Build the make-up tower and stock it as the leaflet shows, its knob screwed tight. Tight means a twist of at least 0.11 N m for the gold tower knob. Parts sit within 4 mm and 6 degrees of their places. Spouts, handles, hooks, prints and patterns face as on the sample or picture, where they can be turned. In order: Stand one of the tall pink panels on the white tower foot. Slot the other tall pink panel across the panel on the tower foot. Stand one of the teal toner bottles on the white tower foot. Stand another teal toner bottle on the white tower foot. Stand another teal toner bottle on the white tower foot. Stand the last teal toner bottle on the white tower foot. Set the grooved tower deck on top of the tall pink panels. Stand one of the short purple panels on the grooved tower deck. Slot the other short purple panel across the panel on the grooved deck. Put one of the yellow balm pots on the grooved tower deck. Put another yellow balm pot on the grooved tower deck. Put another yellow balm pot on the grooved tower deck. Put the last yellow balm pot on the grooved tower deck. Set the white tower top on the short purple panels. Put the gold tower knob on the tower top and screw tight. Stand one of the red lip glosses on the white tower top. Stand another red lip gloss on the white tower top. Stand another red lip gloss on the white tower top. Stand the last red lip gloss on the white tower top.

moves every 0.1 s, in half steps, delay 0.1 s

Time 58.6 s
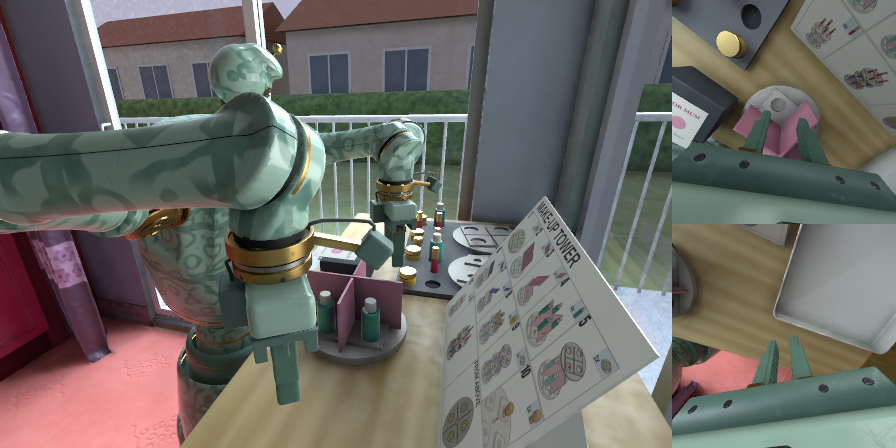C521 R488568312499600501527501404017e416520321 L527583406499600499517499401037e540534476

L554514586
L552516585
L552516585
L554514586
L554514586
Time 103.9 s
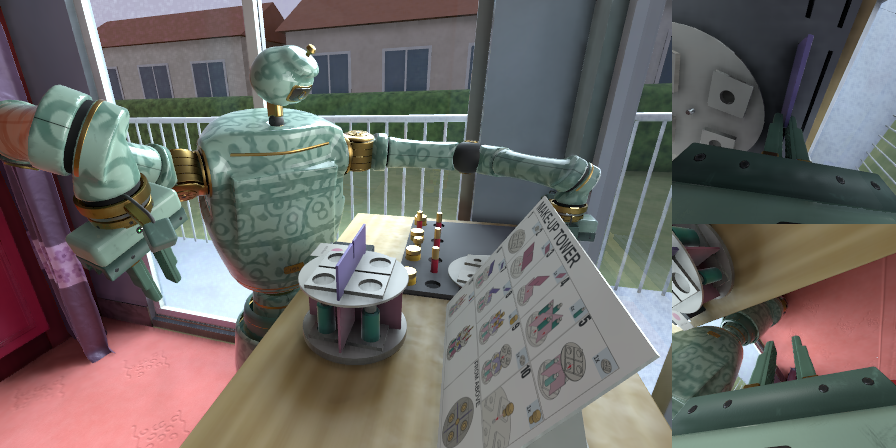C521 R444561350498593537455533417023e390515377 L624605430500600498596500472004e591553496

R557478545533516503500 L497468501497502501500
R556478544536514502500 L481446505487506502500
R556478544536514502500 L461432512477512503500
R557478545533514503500 L440430523472516505500
R557478545533514503500 L422436531471516506500
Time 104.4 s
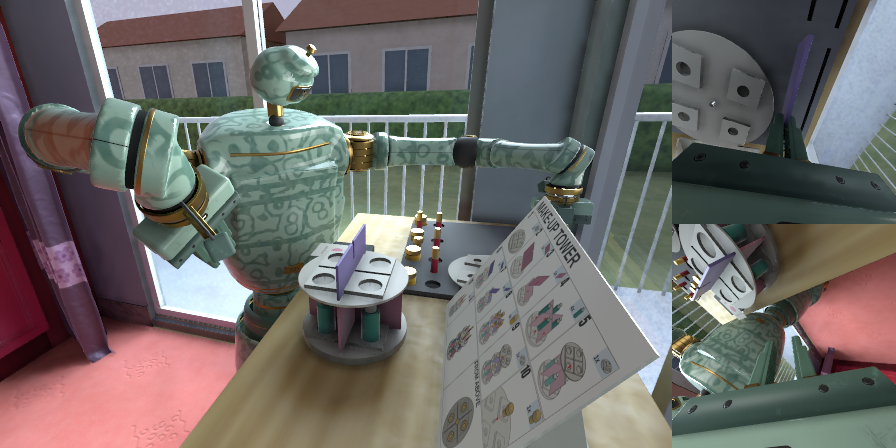C521 R460555362503575566443555439023e404517375 L620594432498599489594498467004e592549504

R557478545535516504500 L416440534468518507500
R558476543536516502500 L415440532468518507500
R559476541536514502500 L414438529470518508500
R558476540535514504500e526516499 L412438525470518508500
R558476540533516503500 L411436518468518507500
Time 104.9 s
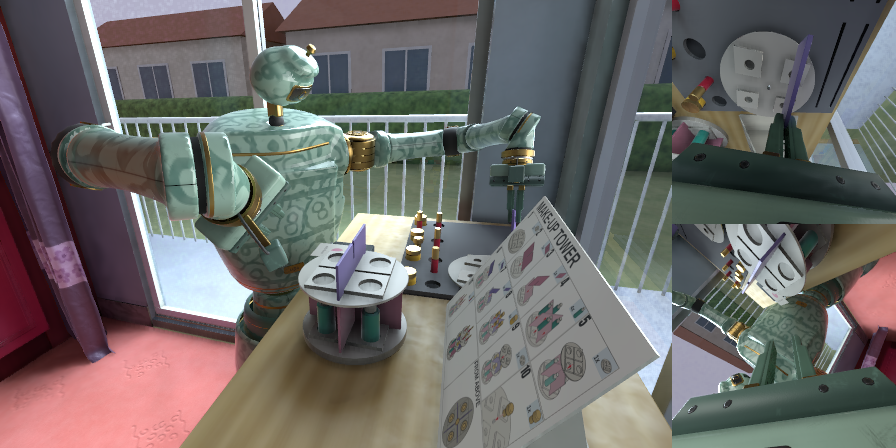C521 R477548374511550586434568469023e414523372 L598576440490592462588491454004e588546530

R559476541533516503500 L410432508467518504500
R559476538536516502500 L408430496468518507500
R560476537536516502500 L409430485468520507500
R560476537535516504500 L414430473466520506500
R560474537535516504500e513506501 L414430465466518506500
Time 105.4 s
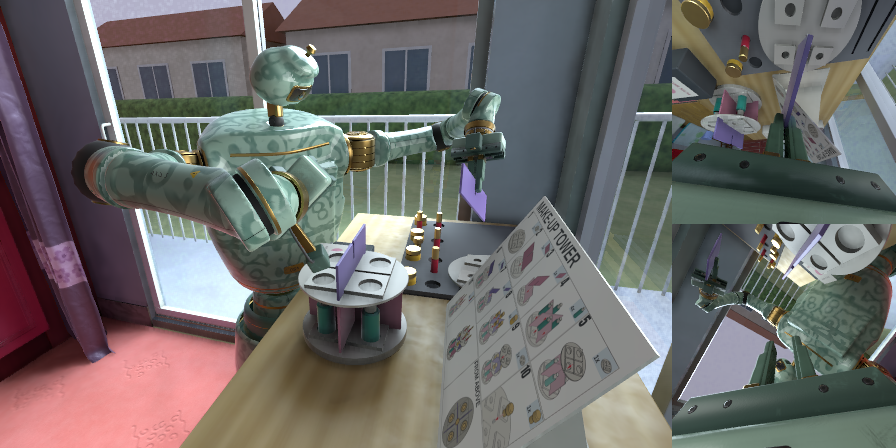C521 R495540386524517596429570505023e421530371 L571556441476574437580478444004e583544542

R561476535533516503500 L418430455468518507500
R561476535534516501500 L421432445468518507500
R561476535536516502500 L424434440466518506500
R559476534535516504500 L424434440467518504500e522488441
R559476534533516503500 L424434443467518504500e522486439
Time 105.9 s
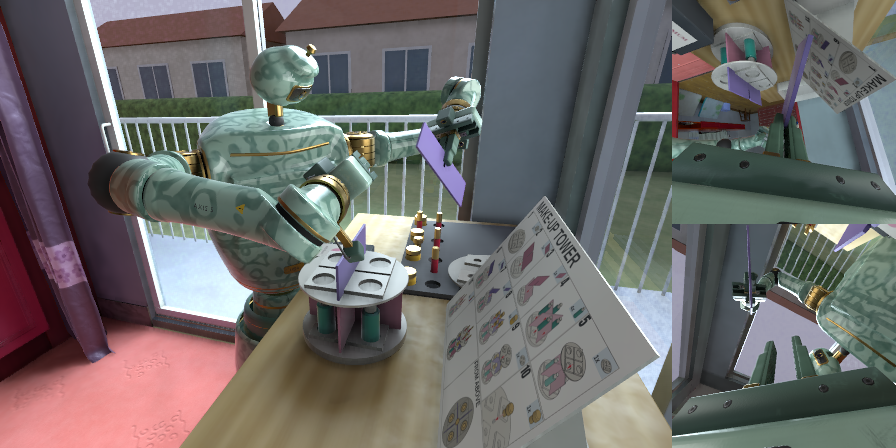C521 R511533395535489593429562534023e425533372 L552539429463555425572466440004e587543533

R557478533533516503500 L429438447469516505500
R551484524528514504500 L448454458476512505500
R537486519520512502500e508502502 L467470474484508504500
R517494514e503496502 L483486490490504501500
R504500505503502499500e499496502 L494496499
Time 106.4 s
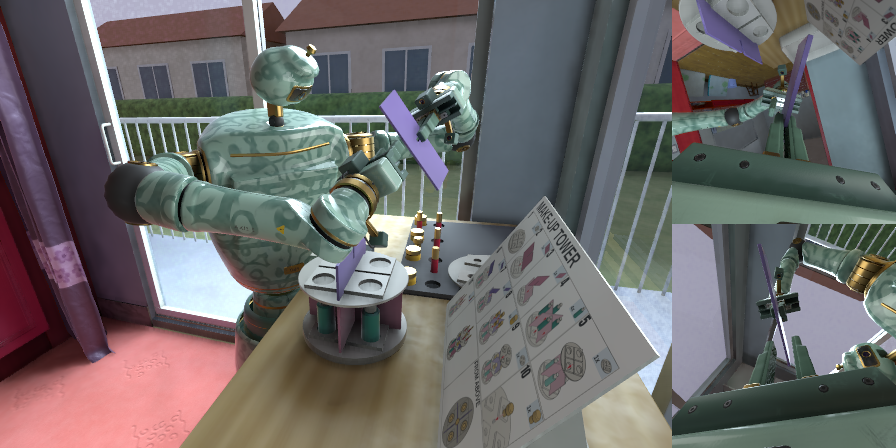C521 R526527402548466581433546559023e429536372 L536524416451534420566455440004e590541518

hold
hold
R504496514
R512488528
R519482539
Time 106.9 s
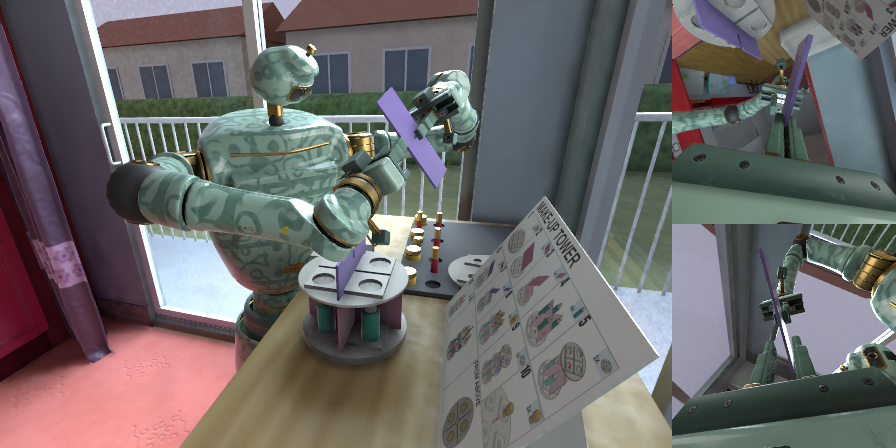C521 R526526403548465581434546559023e429536372 L535524416451534420566454440004e590541518

R524480546498500499500
R523482541
R517488531
R507494516
hold
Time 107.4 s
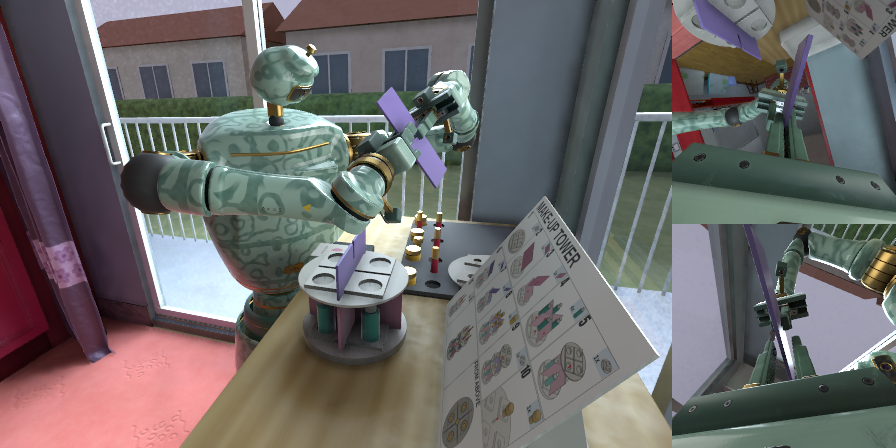C521 R532521414547465581434546559023e434533374 L535524416451534420566454440004e590541518

hold
R499502502500500500477
hold
hold
hold
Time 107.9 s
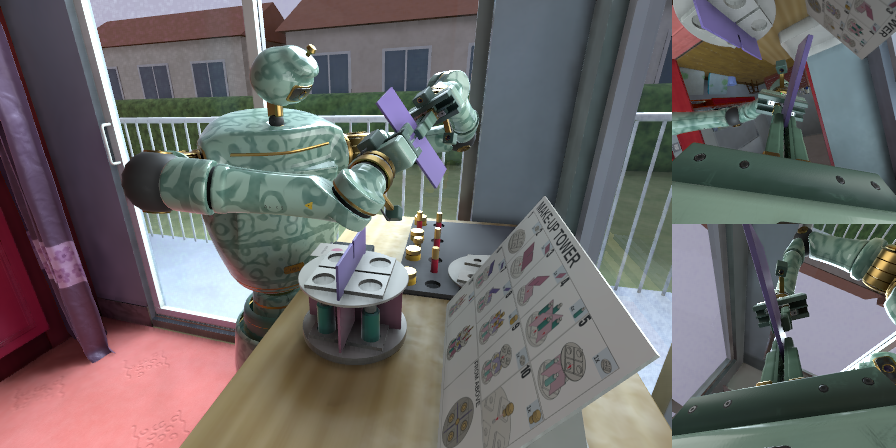C521 R532521414548465581434546559004e434533374 L535524416451534420566454440004e590541518

L499500502500500500523
hold
hold
hold
R498502499 L499502502
R493506489 L506498513
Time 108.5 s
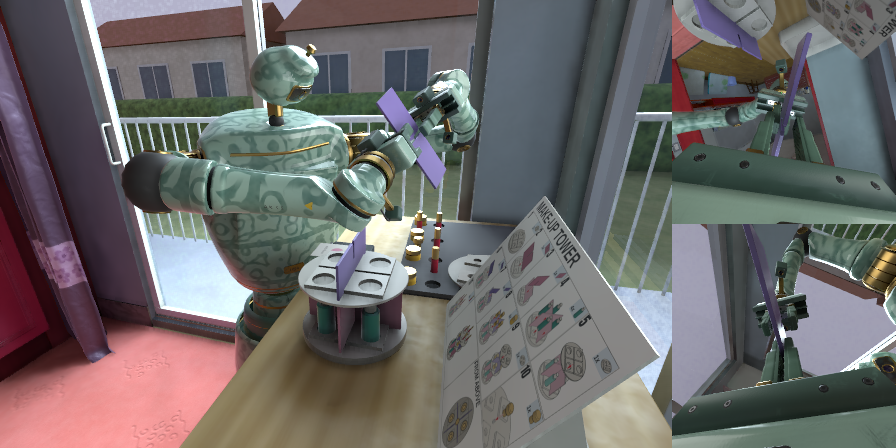C521 R532521414547465581434546559004e434533374 L535524416451534420566454440027e590541518

R485512478498500499500 L516494528502500501500
R481514480488496497500 L532502544511498497500
R483516486476490498500 L550520557521496491525
R484518491470486496500 L562546556528494488500
R483520493467486497500e518472513 L570568552531492486500
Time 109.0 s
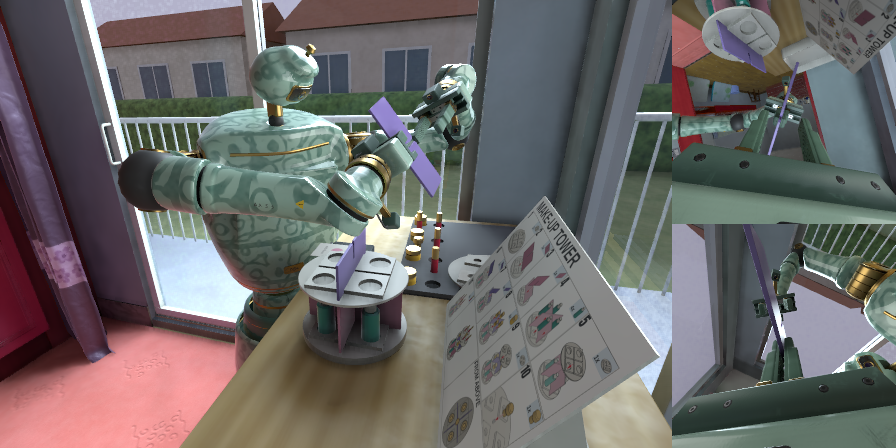C521 R528525409542478588431556547004e434531375 L546528428455547424565459436052e588542530

R483520493467486497500e519468515 L573578549533492487500
R482520494468486495500e520476514 L573580549533492487500
R482522499466486494500e519482511 L572580551534492485500
R480522498465486496500 L575578550534492485500
R480522498467484497500 L574578552536492486500
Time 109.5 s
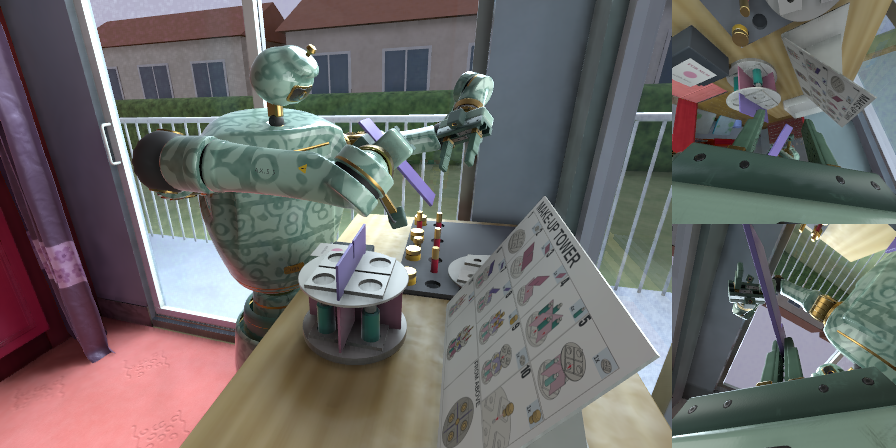C521 R524530408530503595430568520004e438526377 L564546440467570437566469431052e585544538

R481524501467486497500 L574580552536492486500
R483524502467486497500 L576580553534492485500
R481524501467484497500 L574576552534492485500
R482522499466486494500 L573576554533492487500
R482524499466486494500 L573578554534492485500
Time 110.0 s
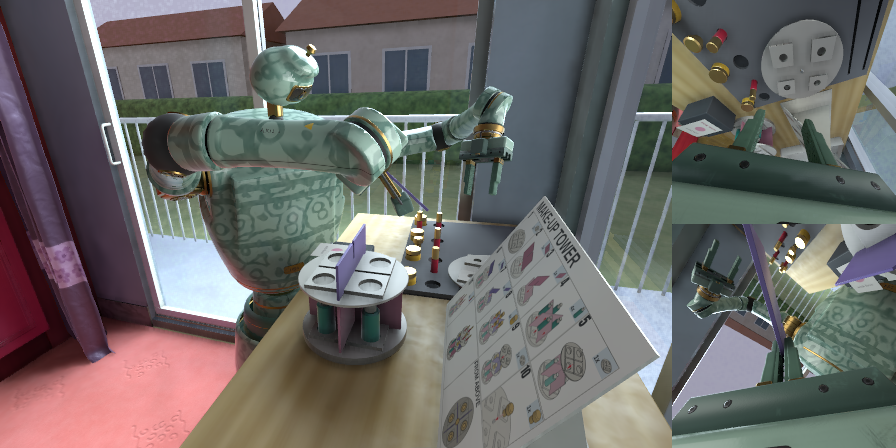C521 R518537407517536592432572484004e441519381 L587569455481591463568484428052e583545542

R479524500467486497500 L573576554534492485500
R480524498467486497500 L576574553534492485500
R483522497467486497500 L574572552534492485500
R483522497467486497500 L567568548531494486500
R481522496465486496500e496462519 L551552539524494491500
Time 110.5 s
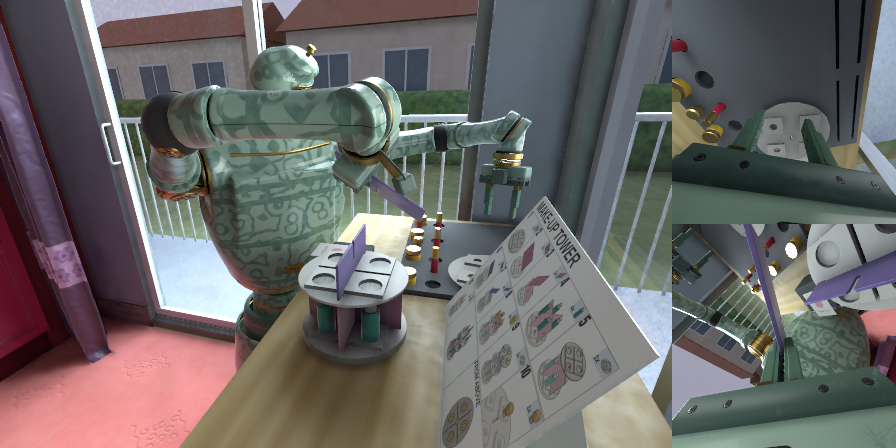C521 R514543406507560579437565457004e441514384 L605587467494599488571496430052e583545541

R482520494465486496500e491462520 L533534526516496493500
R482520494467486497500e493466519 L515518513
R482522494467486497500
R482522494468486495500 L500502500501500498500
R482518494468486495500
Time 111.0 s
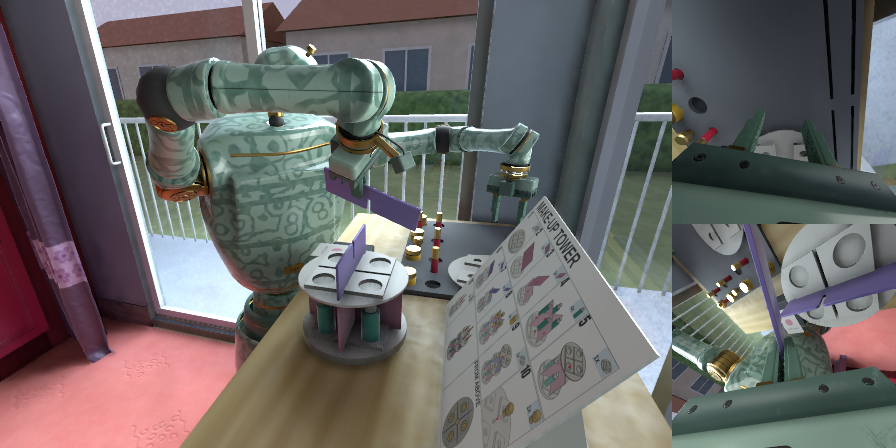C521 R509548405501583556447548430004e438505389 L612593472498600498573500431052e584546540

R483518493465486496500
R483520493465486496500
R483518493467486497500
R483516493467486497500
R485518494467486497500
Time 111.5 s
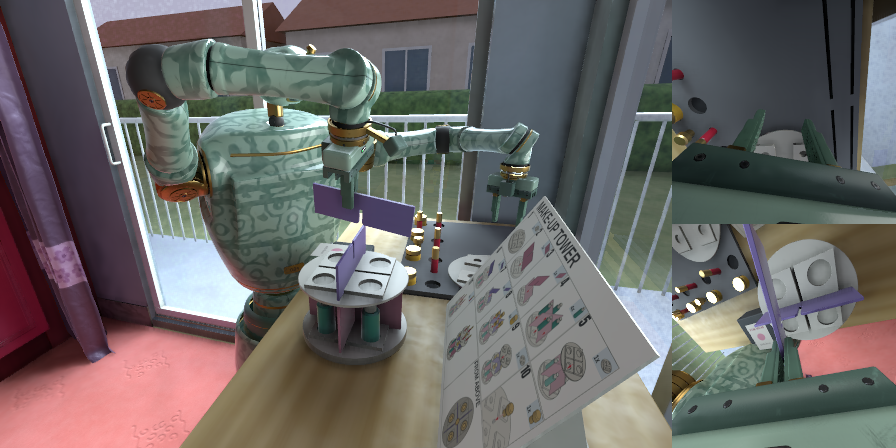C521 R505554402498597524461521410004e433495394 L612593472499600498572500431052e584546539

R485516494468486495500
R487514495472488496500
R490510494479490497500
R495506497487494499500
hold
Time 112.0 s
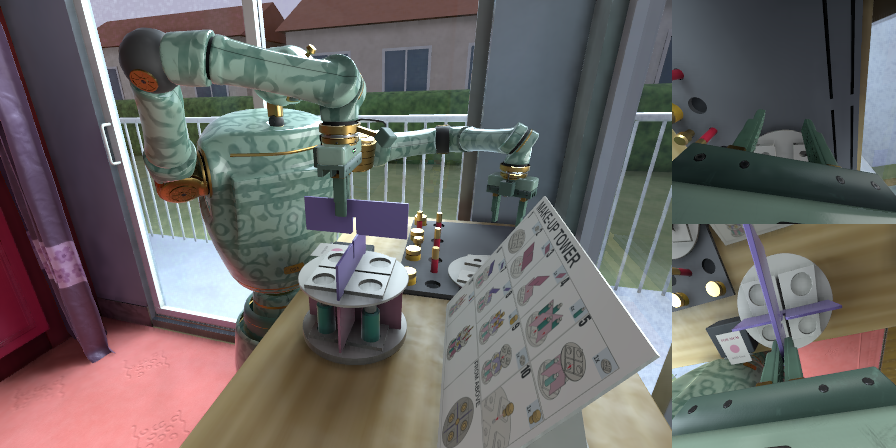C521 R502557401499600501471501404004e431491398 L612593472499600498572500431052e584546539

hold
hold
hold
R496512500
R491524499501502498500e492498498
R492536498e496502495
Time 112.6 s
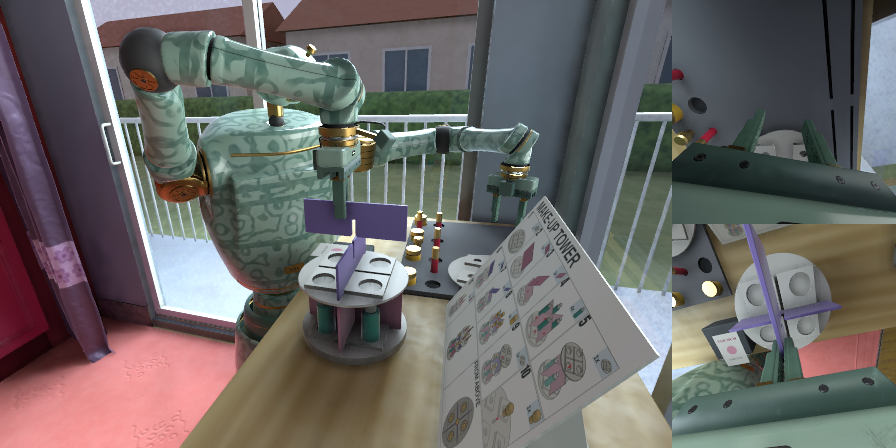C521 R501559400499600501471501404004e430491398 L612593472499600498572500431052e584546539

R496542500498500499500e503510490
R499540502
R499530502
R497516501
hold
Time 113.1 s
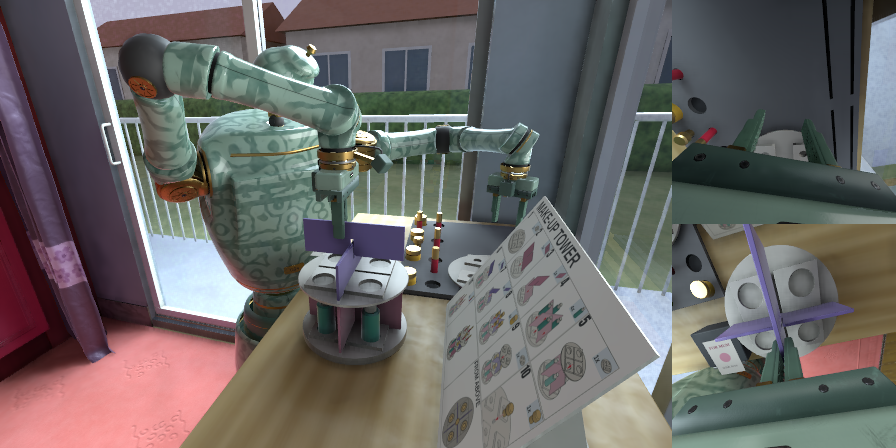C521 R501568400500600500470500405004e431493395 L612593472499600498572500431052e584546539

R500502500
hold
hold
hold
R499514502
R499528502
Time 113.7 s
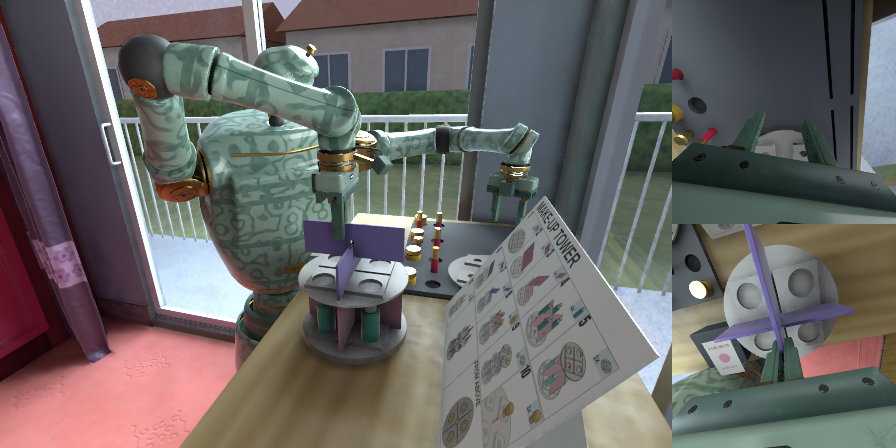C521 R501568400500600500470500405004e431493395 L612593472499600498573500431052e584546539

R500532500
R499530502
R499524502
R498516499
R498514499
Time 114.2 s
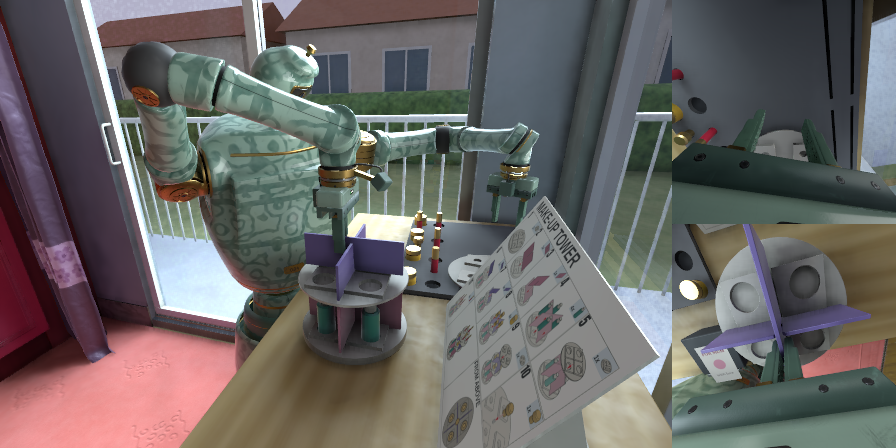C521 R501575400500600500470500405004e433496393 L612593472499600498572500431052e584546539

R498518499
R498520499
hold
hold
hold
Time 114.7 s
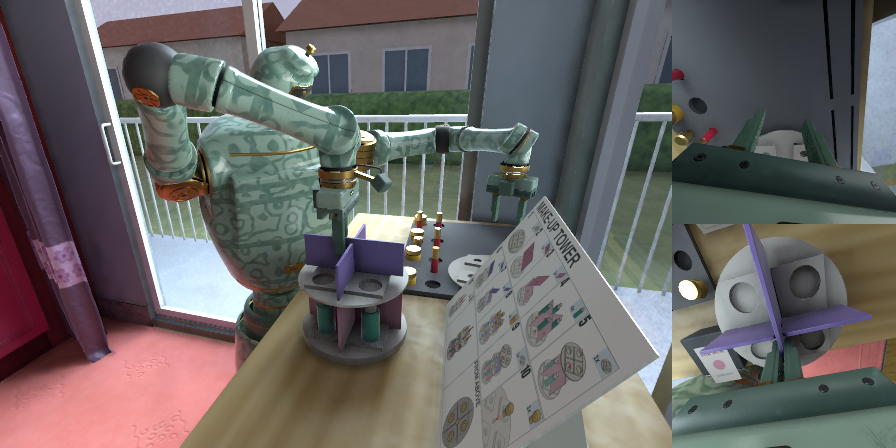C521 R501576400500600500470500405004e433496393 L612593472499600498572500431052e584546539

hold
R498514499
R498506499
R498500499500500500500
R498494499
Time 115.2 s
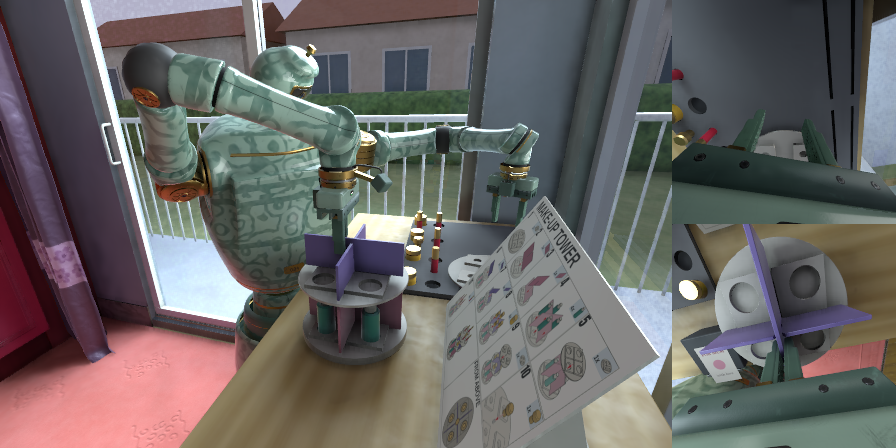C521 R501576400500600501470501405004e433496393 L612593472499600498573500431052e584546539

R499494502
hold
hold
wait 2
R500504500
R500506500
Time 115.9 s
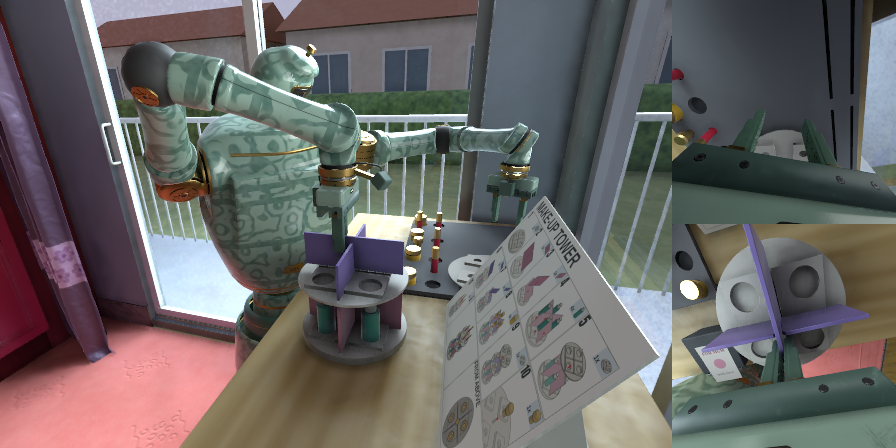C521 R501575400500600501470500405004e433496393 L612593472499600498573500431052e584546539

R498510499
R497512501
R499512502
R500512500
hold
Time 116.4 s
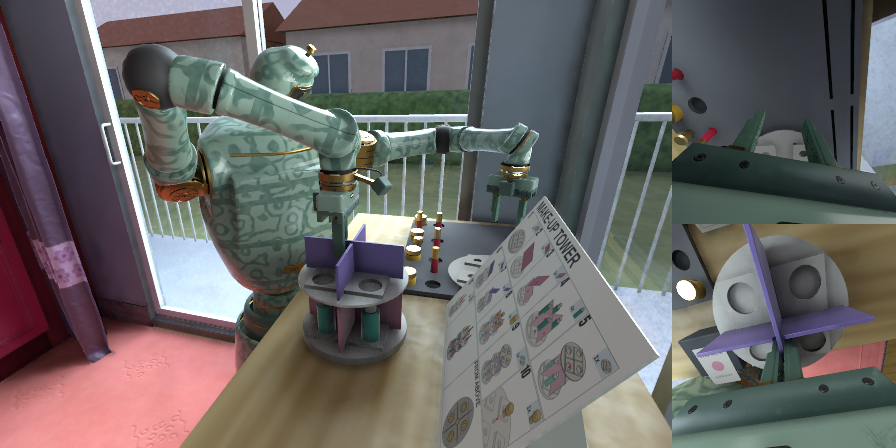C521 R501577400500600501470500405004e433497392 L612593472499600498572500431052e584546539

R499504502
hold
hold
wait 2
R497504501500500500513
hold
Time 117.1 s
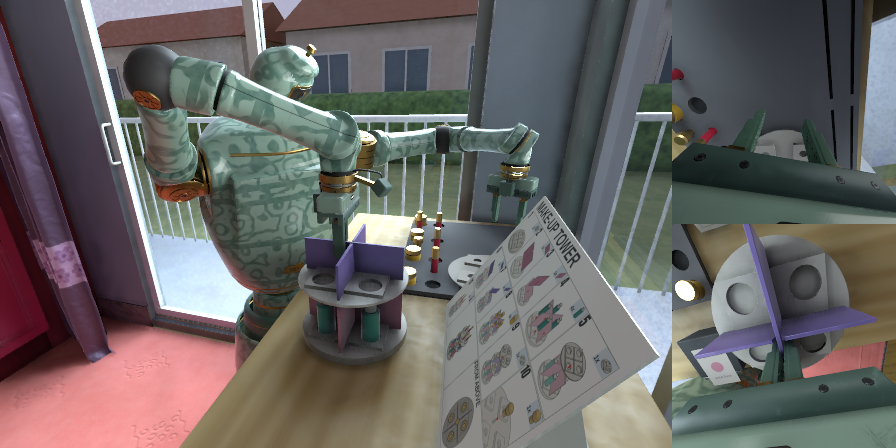C521 R501578400499600500470500405016e433497392 L612593472499600498572500431052e584546539

R500502500
hold
R499494502
R499480502
R498458499500498500500
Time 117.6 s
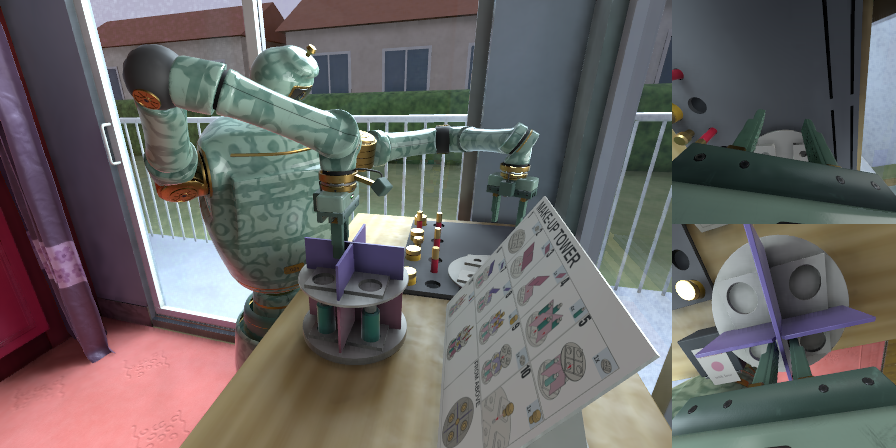C521 R501575400499600500470500405017e433496393 L612593472499600498572500431052e584546539

R497436498500496500500
R479436484500486500500
R451460458500474500500
R432486438500466500500e424510468
R424502431500464500500
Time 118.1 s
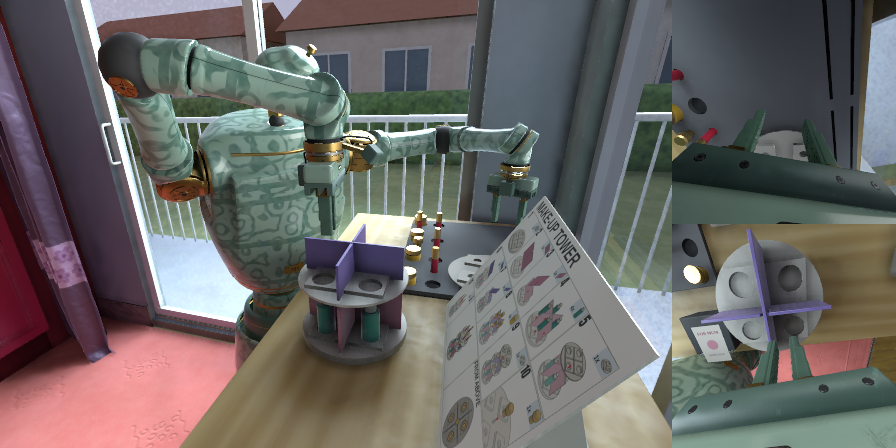C521 R491563392500600500488501401017e420494391 L612593472499600498572500431052e584546539

R423510430502464501500e422526467
R422512432499464502500e423532470 L499502502
R422512432499464502500e425530478
R422512432499464502500e428534481
R421512429499464502500
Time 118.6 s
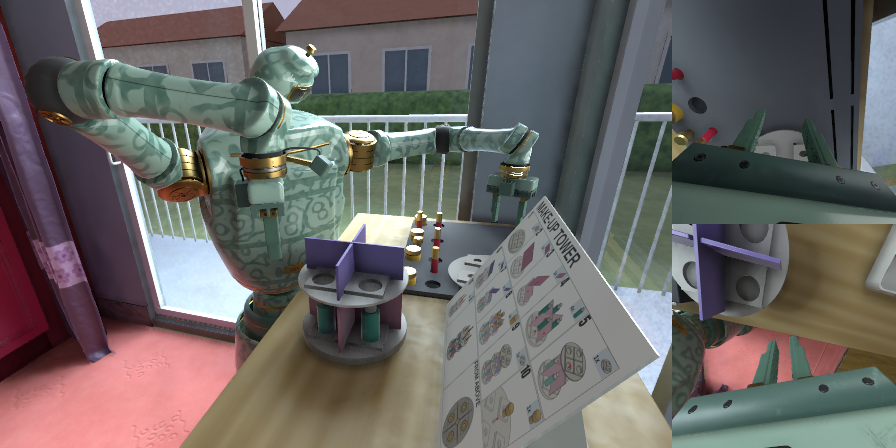C521 R472564374500600501519501402017e403501384 L612593472499600498573500431052e584546539

R423512430500464500500e438532492
R423510430500464500500e441534494
R423510430499464502500e447534495
R423510430499464502500e454530499
R426512432499466502500e459524504
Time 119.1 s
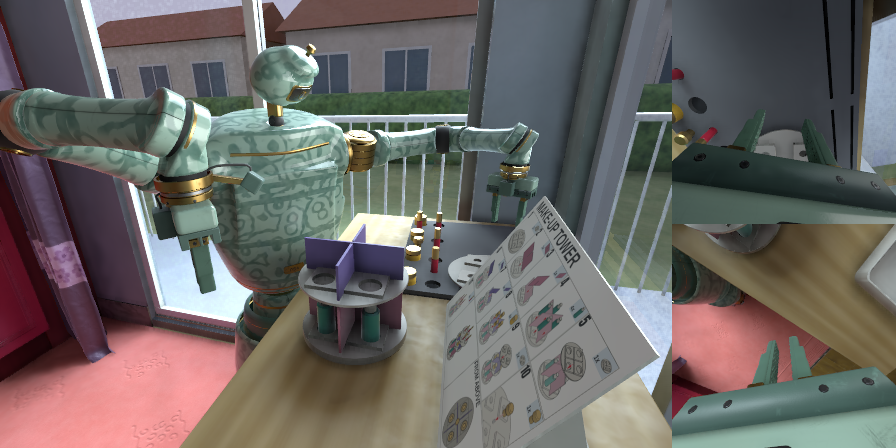C521 R451567355500600502552501414017e385511381 L612593472499600498573500431052e584546540

R438510444499472502500e469524501
R456506461499480502500e482518499
R475506479499488502500
R491504492
hold
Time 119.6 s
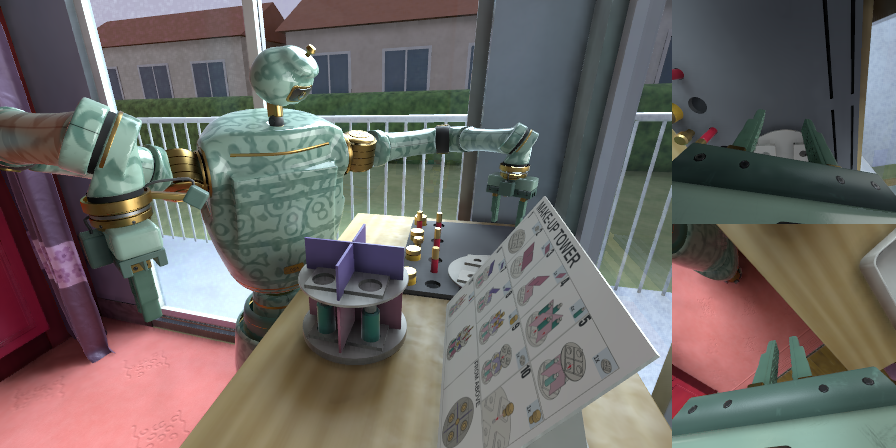C521 R439568343500600502568501426017e377517381 L612593472499600498573500431052e584546539

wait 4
R502502501
hold
R500502500
hold
hold
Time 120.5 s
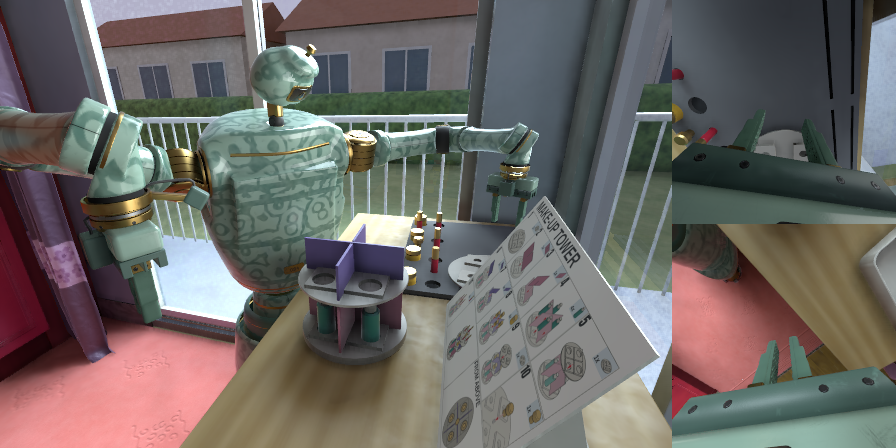C521 R439568343500600501568501426017e378517381 L612593472499600498573500431052e584546539

B500498503
B501492512
B502484526
B503475539
B504468551
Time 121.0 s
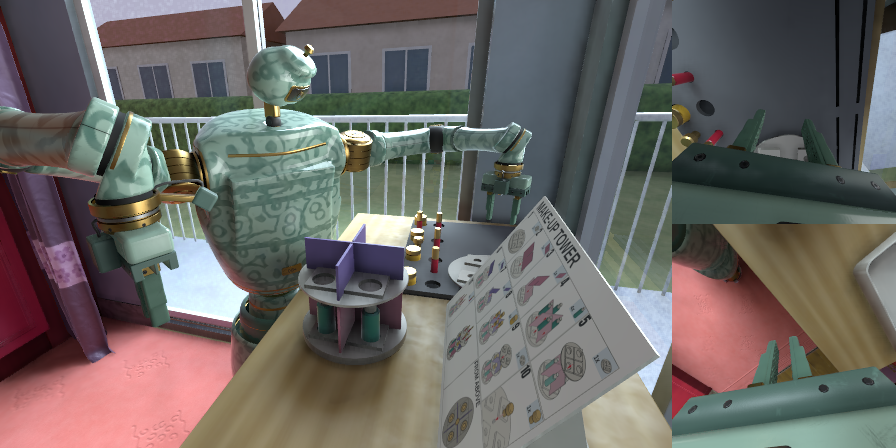C521 R445568339499600501573501431017e381517372 L608593480499600498577500437052e575546545

B505462560
B506458566
B506455571
B506454573
B507455572
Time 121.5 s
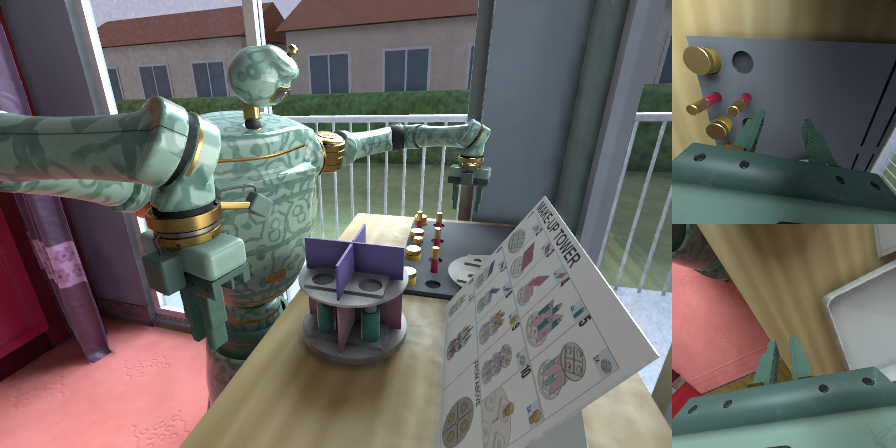C521 R468568328499600501588501452017e398517344 L590593506499600498591500459052e541546561

B507458568
B505462562
B504467553
B503474542
B502481530
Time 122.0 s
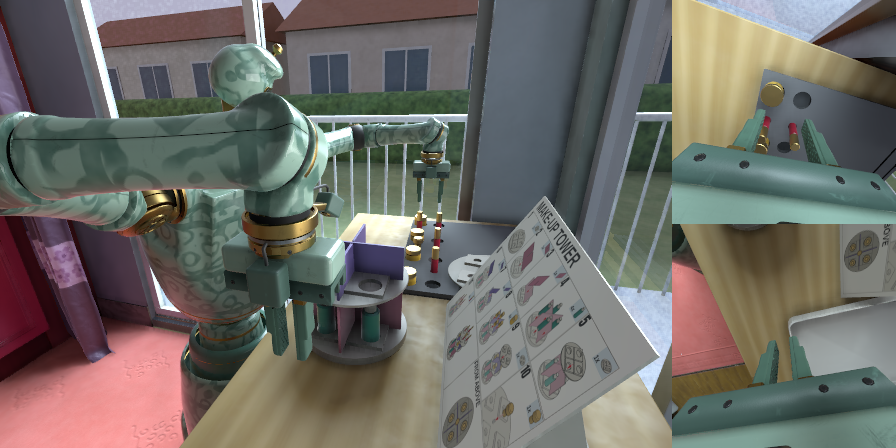C521 R491568324499600501596501473017e419517324 L569593525500600498598500480052e510546568

B501489516
hold
hold
hold
hold
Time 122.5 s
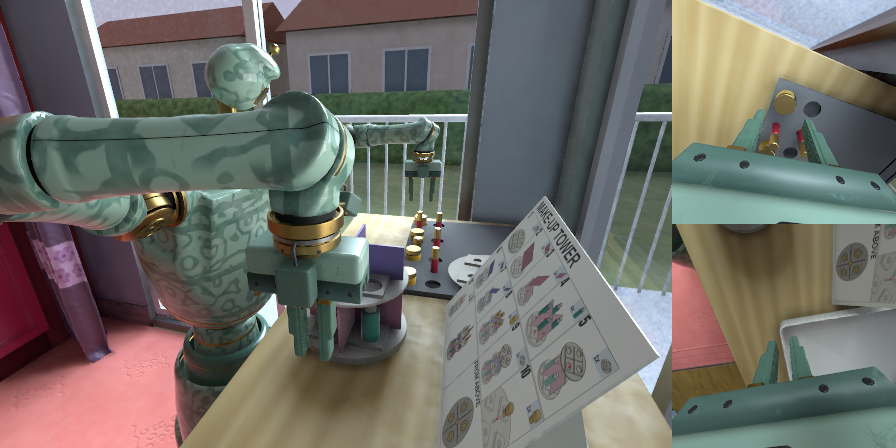C521 R494568324499600501597501476017e422517322 L567593527500600498598500483052e506546568

hold
L500516500
L502530501
L501542503
L499550502
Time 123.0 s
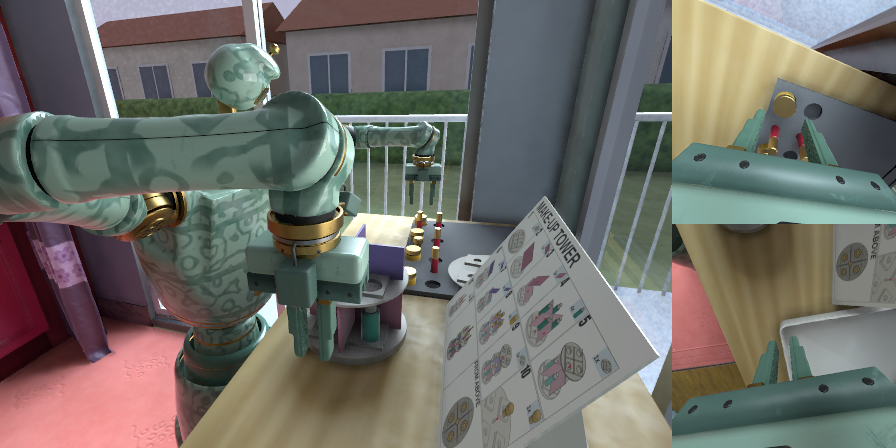C521 R494568324499600501597501476017e422517322 L567598527500600498599500483052e506547568

L500554500
L502552501
L502544501
L499534502
L497520501
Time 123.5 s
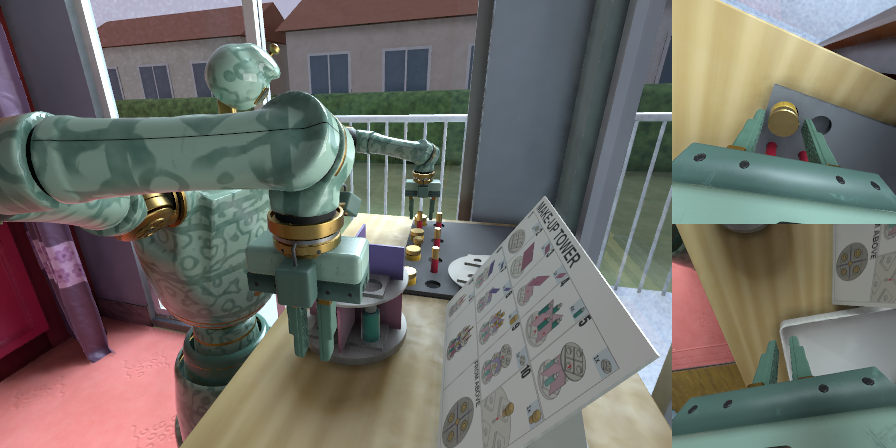C521 R494568324499600501597501476017e422517322 L567611527500600498599500483052e507548568

hold
hold
L500500500500500500485
hold
hold
hold
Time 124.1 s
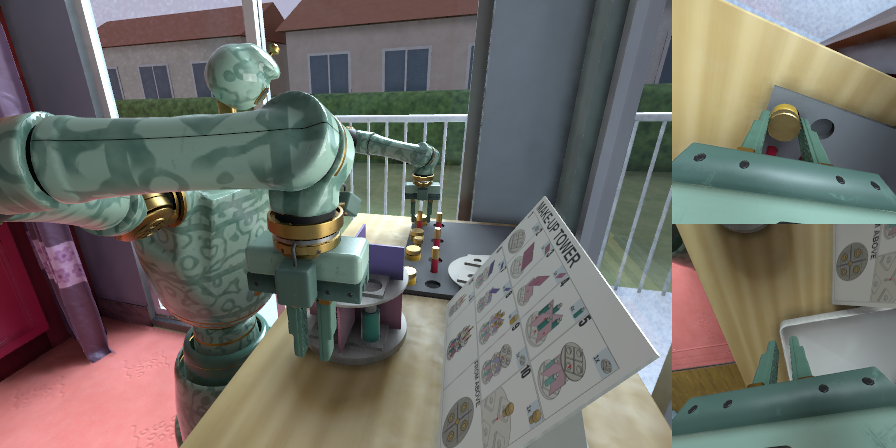C521 R494568324499600501597501476017e422517322 L568611527500600498599500483039e507548567

hold
L499502502500500500497
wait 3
R497492501e499494502 L498492499501500498500e497492501
R496476502e496484502 L498478499e497478501
R496462502e497470505 L497464501e497466501
R497454501498500499500e498460508 L498454503e496462500
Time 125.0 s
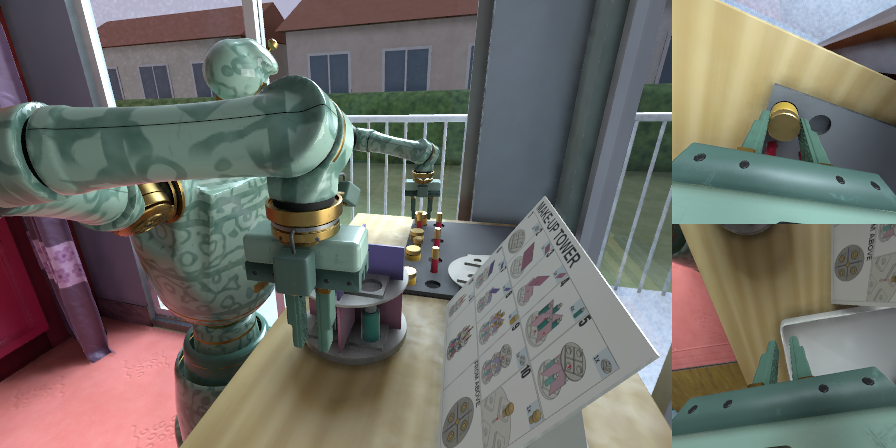C521 R493564324499600501597501476017e421515322 L568608526500600498599499483039e507546568

R499448502e498456511 L499446502e496464500
R499456502e499460509 L500456500e497470501
R500466500e499466509 L500468500e497472498
R498472499e499466506 L498472499e498474499
R498470499e498464508 L500466500e496474500
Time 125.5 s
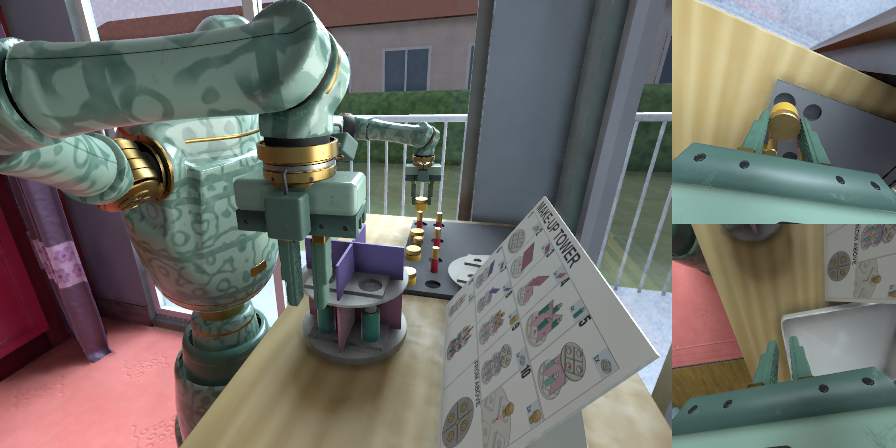C521 R493552324499600500597501476017e421505325 L567595527500600498599499483039e506537567

R500466500e500464507 L499466502e497474498
R500464500e502460508 L500466500e497470498
R500462500e501456510 L500462500e497466498
R500464500e501458510 L500462500e499468497
R500474500e502466508 L500472500e499474497
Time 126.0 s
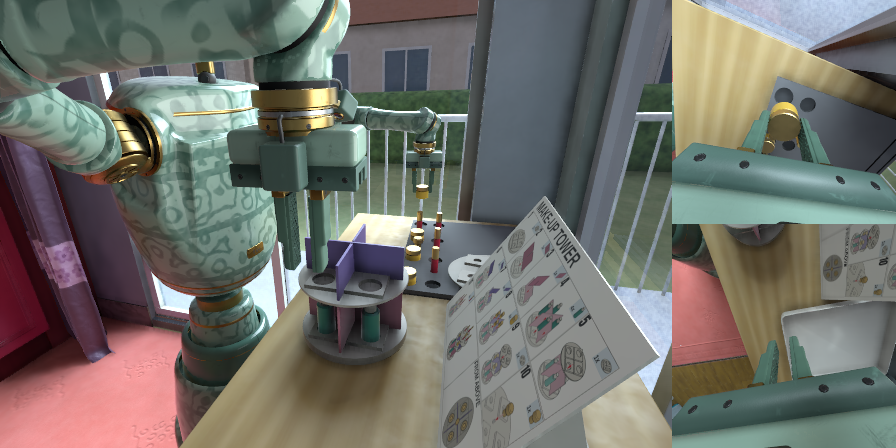C521 R493540324499600500597501476017e421493327 L567583527500600498599499483039e506527567

R500488500502500501500e502476504 L500484500e499482497
R501498498 L498496499
hold
L500502500
L502500501500500500500
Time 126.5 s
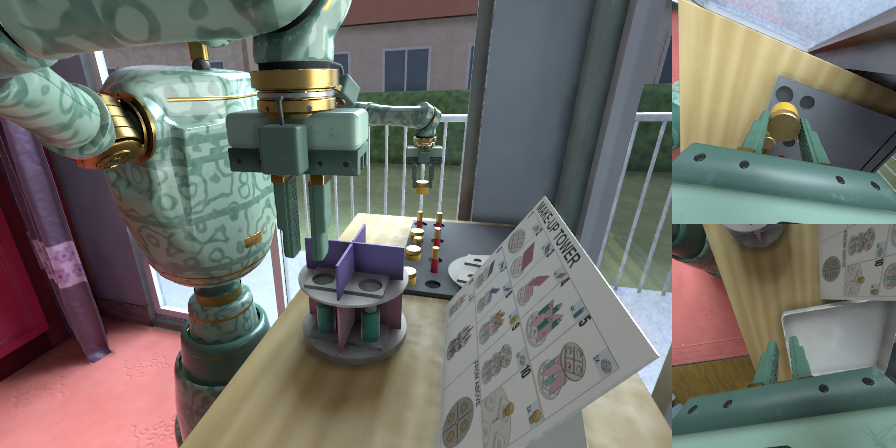C521 R494539324499600501597502476017e422490328 L567582526500600498599500483039e505525566

hold
L496498495
L488496481500498500500
L476492461500494500500
L463486435500490500500
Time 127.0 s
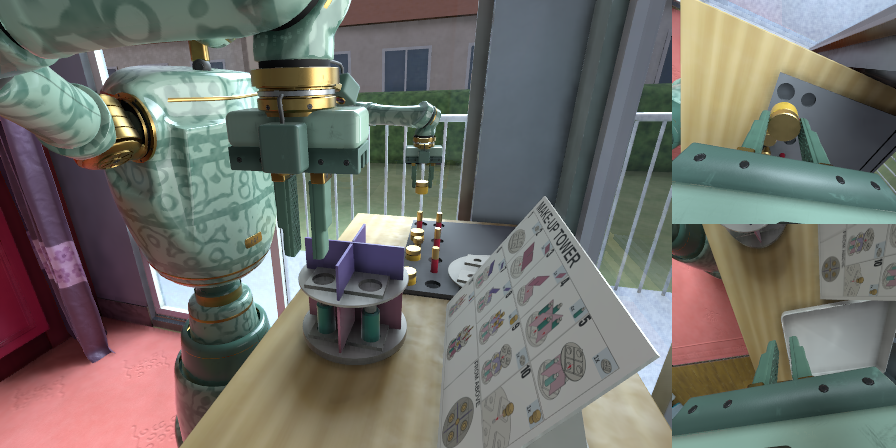C521 R494538324499600501597501476017e422490328 L566581524500600498599500484039e506525566

L454482416500488500500
L449480408500486500500
L448480406499486502500
L448480406499486502500
L447482407499486502500
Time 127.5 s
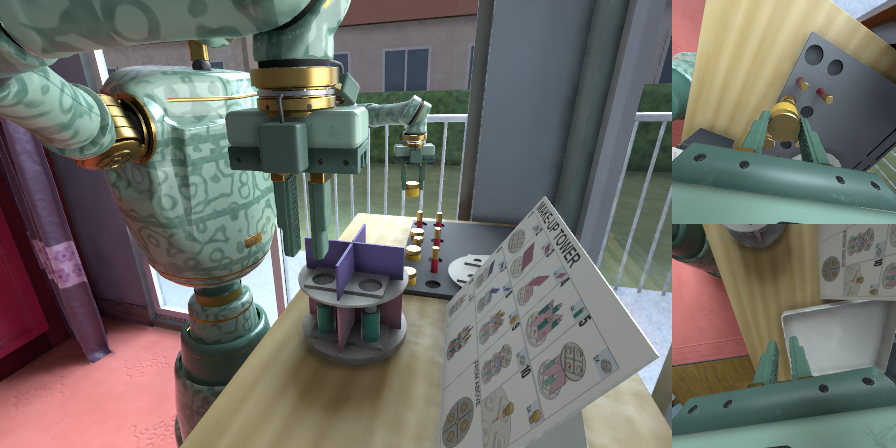C521 R494538324499600501597501476017e422490328 L551575497499600499600501498039e512529559

L447482407500486500500
L447480407500484500500
L448480406499484502500
L448480406499486502500
L448480406499486502500
